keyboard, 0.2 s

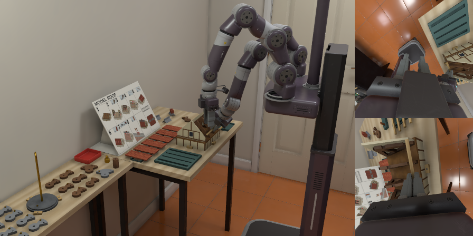R 196 847 1974, -32 80 52, 74 55 -39, 7. L 142 689 1665, 3 100 1, -35 1 94, 28. Base. Camera 948, 0 37 93, 100 0 0

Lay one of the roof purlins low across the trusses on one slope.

R> a1 f3 w3 k1 q1 x7
